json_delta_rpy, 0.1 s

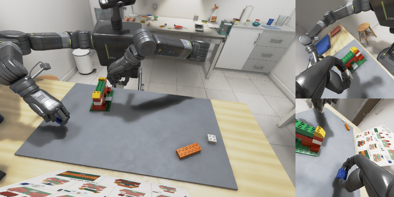R 610 -159 72, 0 0 -100, 39 92 0, 27, tips 15 26 124, 24 68 125, 6 68 125, -10 43 56, -22 42 51. L 454 65 147, 0 1 -100, 8 100 1, 26, tips 15 -28 124, 24 -69 125, 6 -69 125, -10 -43 56, -22 -42 51. Base. Camera 965 172 525, -74 3 -68, -1 100 5

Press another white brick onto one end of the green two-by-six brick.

{"right": {"grip": 0.13}, "left": {"position": {"x": 0.9, "y": -20.5, "z": 1.4}, "rotation": {"roll": -0.1, "pitch": 0.1, "yaw": 1.4}, "grip": 0.12}}
